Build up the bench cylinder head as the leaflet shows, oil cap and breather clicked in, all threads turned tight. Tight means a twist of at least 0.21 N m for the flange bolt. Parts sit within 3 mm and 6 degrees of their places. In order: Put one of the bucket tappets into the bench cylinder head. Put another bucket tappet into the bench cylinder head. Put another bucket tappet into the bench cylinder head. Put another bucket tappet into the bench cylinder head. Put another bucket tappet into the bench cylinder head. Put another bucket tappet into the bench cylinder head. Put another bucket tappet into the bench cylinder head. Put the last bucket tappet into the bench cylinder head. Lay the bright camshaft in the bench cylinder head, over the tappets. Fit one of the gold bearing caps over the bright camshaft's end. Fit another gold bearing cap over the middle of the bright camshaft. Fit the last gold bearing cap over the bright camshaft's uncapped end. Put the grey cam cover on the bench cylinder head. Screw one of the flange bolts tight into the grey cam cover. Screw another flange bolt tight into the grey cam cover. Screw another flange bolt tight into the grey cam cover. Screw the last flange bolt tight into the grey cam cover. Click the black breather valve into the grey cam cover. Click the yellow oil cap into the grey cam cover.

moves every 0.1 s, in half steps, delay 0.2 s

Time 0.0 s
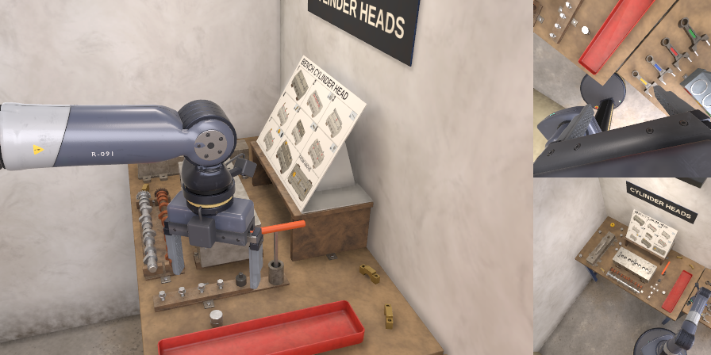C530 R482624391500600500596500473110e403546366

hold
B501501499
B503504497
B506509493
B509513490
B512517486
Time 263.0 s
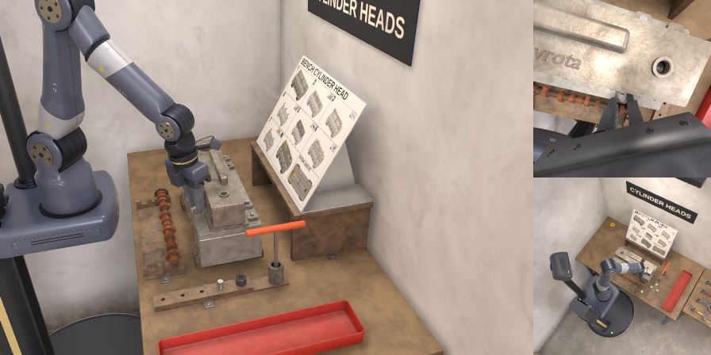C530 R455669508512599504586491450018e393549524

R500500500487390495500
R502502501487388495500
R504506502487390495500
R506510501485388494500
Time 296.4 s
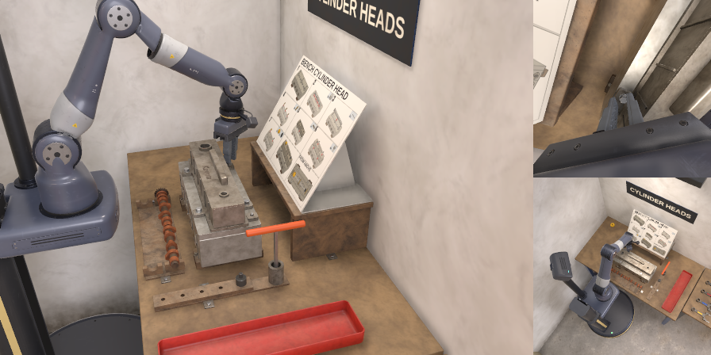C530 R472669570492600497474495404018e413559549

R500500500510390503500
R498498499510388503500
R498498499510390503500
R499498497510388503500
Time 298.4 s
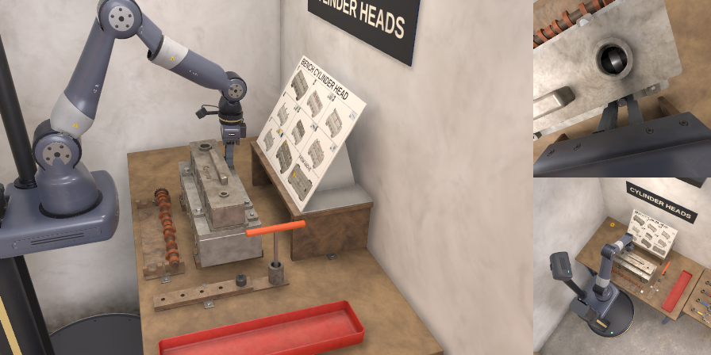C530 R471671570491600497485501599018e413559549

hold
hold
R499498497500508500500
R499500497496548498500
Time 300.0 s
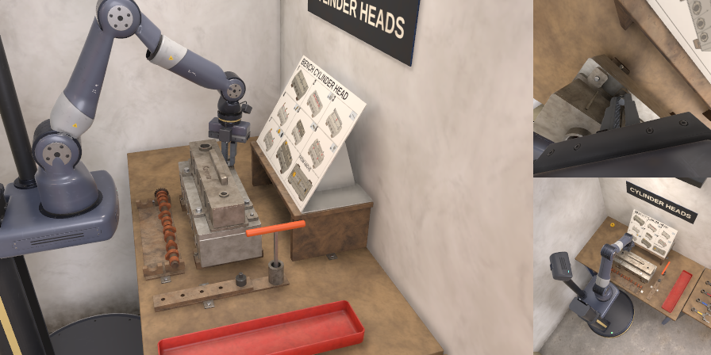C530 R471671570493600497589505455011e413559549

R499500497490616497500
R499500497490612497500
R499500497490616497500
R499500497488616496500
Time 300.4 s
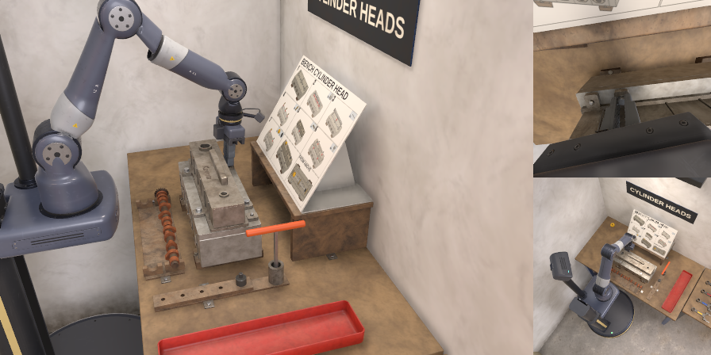C530 R471671570492600498523500403011e413559549

R499500497488614496500
R499500497487614498500
R499500497487614498500
R499500497487614498500
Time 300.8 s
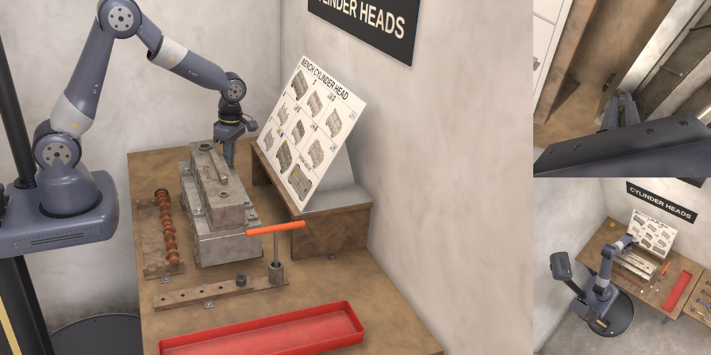C530 R471671570492600499441494419011e413559549

R499500497487616498500
R499500497487614498500
R499500497489614499500
R499500497489614499500
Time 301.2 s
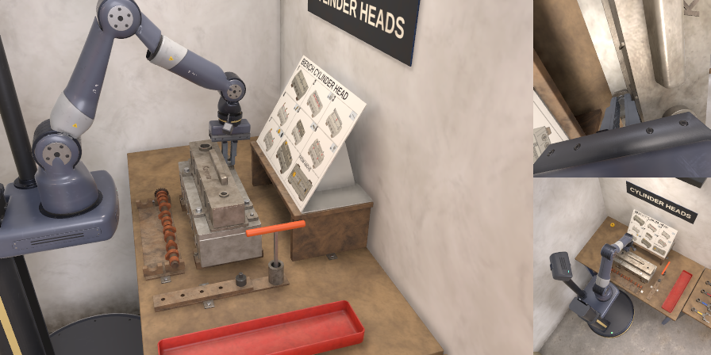C530 R471671570493600498400493503011e413559549

R499500497491606500500
R497500496496566500500
R497500496497524501500
hold
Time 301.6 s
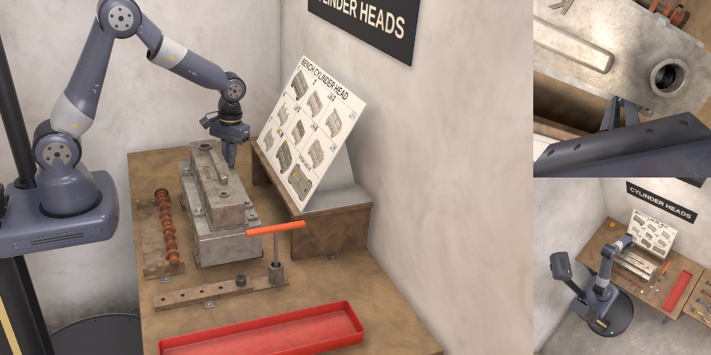C530 R471671570492600498425496566011e413559549

R497500496499500502500
hold
R499500497499500502510
R499500497500498500507
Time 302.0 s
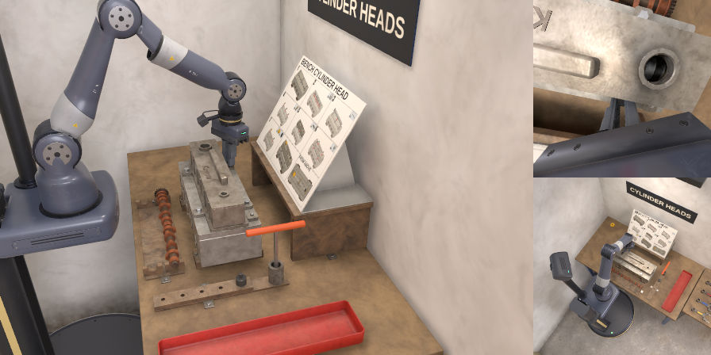C530 R471671570492600497428496570011e413559549

hold
hold
R498498499501492503500
R500492500504452502500
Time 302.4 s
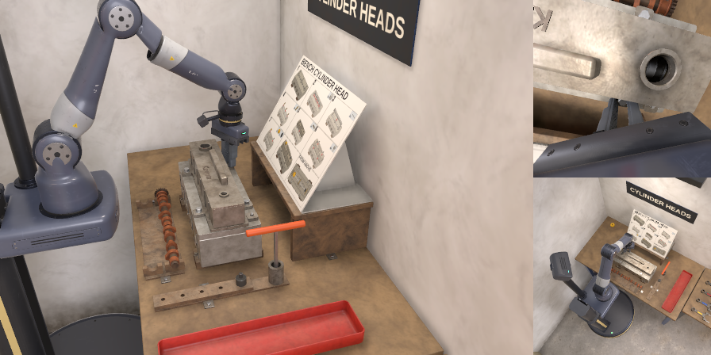C530 R471671570492600497428496569018e413559549

R502488501508408502500
R502488501510388503500
R503490499510386503500
R503494499510384503500
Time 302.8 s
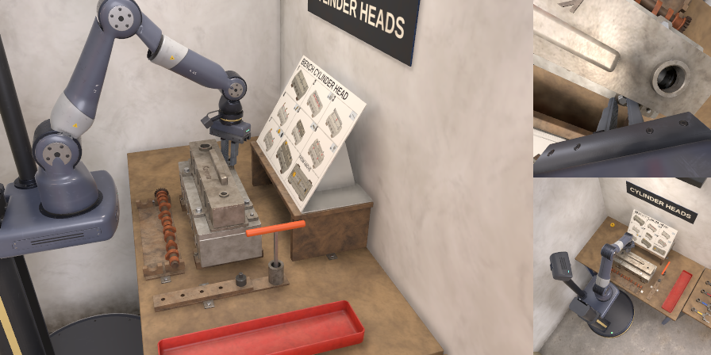C530 R471670570492600497405493530018e413559549

R501496498510384503500
R498498499509384505500
R498498499509384505500
R498500499510384503500
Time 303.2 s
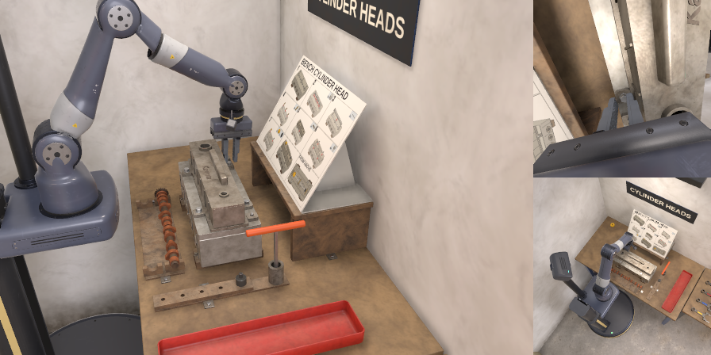C530 R472669570492600497416492447018e413559549

R498500499510386503500
R498498499510384503500
R501498498510384503500
R499498497510384503500
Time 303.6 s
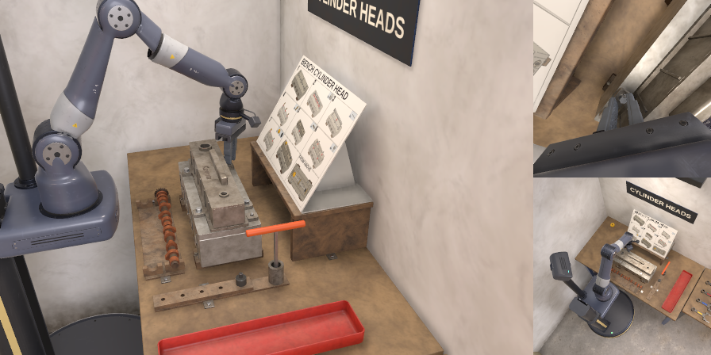C530 R472669570492600497487496401018e413559549

R498500499510384503500
R498500499510386503500
R498500499509384505500
R499498497510384503500
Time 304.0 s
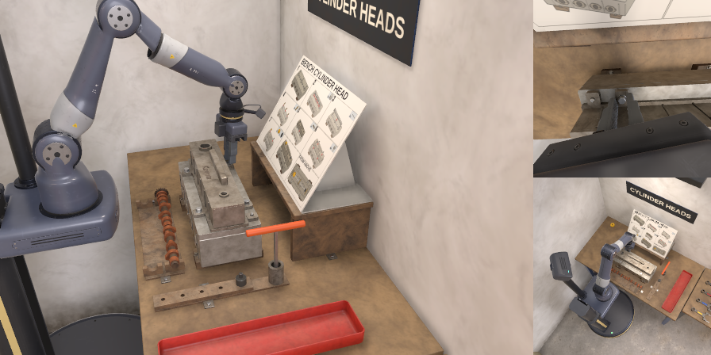C530 R472669570492600497567504426018e413559549

R501498498510382503500
R498498499510382503500
R498500499510386503500
R496502498510384503500
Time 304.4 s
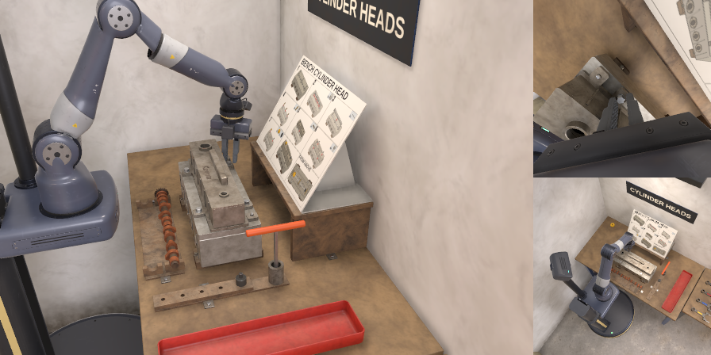C530 R472669570492600497600509504018e413559549

R495506497510384503500
R493510496510384503500
R495510497508394502500
R496506498506432501500
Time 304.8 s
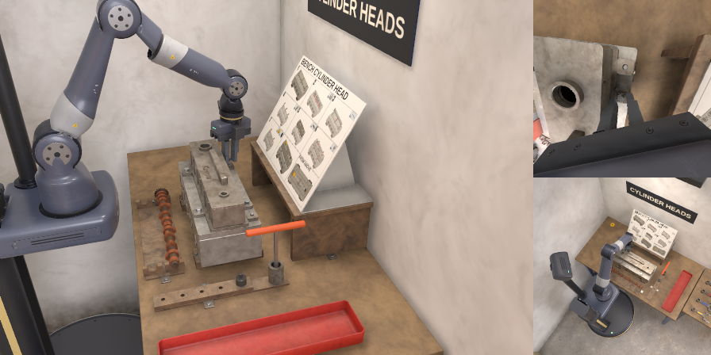C530 R471670570492600497560507580018e413559549

hold
hold
hold
R499498497500500500482
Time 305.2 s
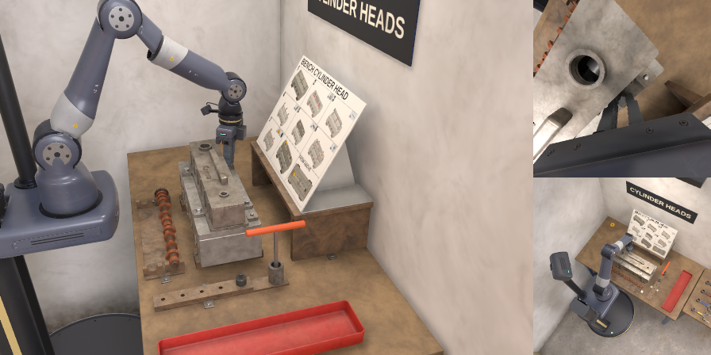C530 R471671570492600498524504597018e413559549

hold
hold
hold
R499498497496526498500
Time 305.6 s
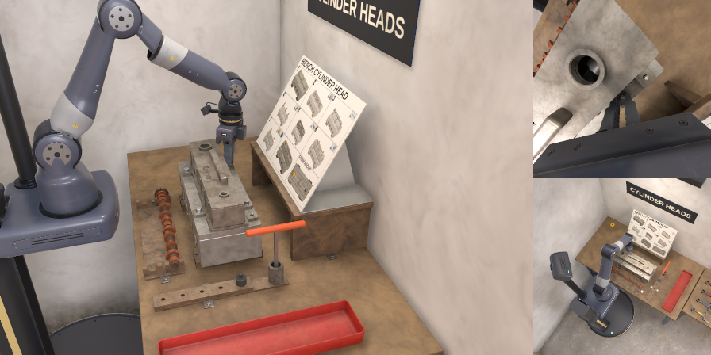C530 R471671570492600498524504597012e413559549

R499500497492572498500
R499500497490604497500
R499500497489614499500
R499500497487616498500
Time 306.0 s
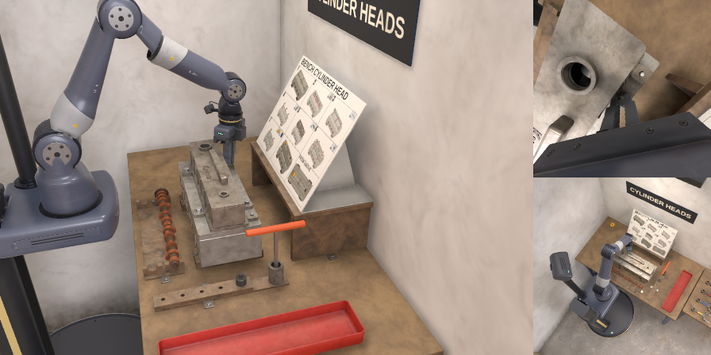C530 R471671570492600498556506583011e413559549

R499500497487616498500
R499500497487616498500
R499500497489616499500
R499500497489614499500
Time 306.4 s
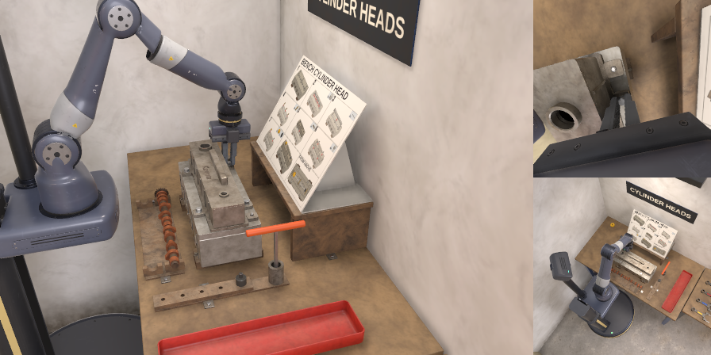C530 R471671570493600498599507510011e413559549

R499500497491616500500
R499500497491616500500
R499500497489616499500
R499500497490616497500
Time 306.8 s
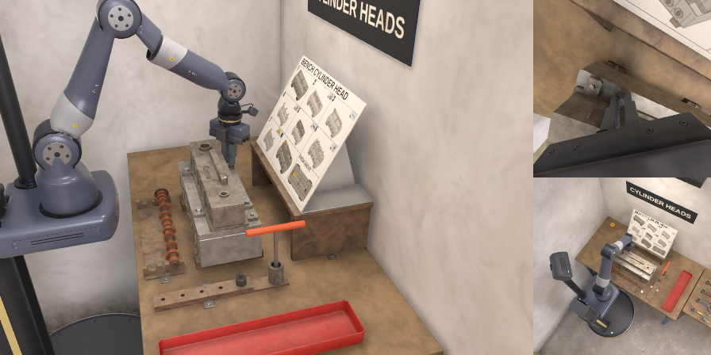C530 R471671570492600498572504430011e413559549

R499500497490616497500
R499500497490614497500
R499500497488616496500
R499500497488618496500
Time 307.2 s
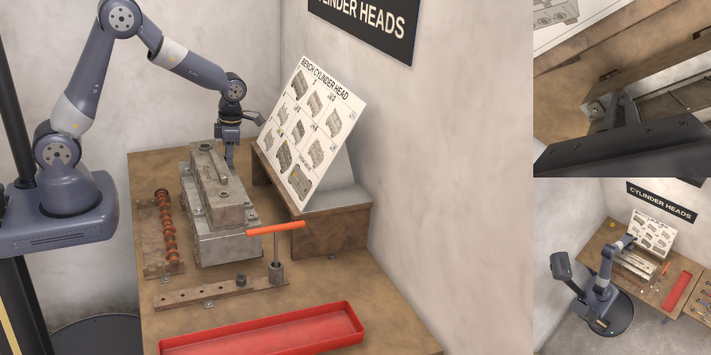C530 R471671570491600499483497401011e414559549

R499500497487614498500
R499500497487616498500
R499500497487616498500
R499500497487616498500
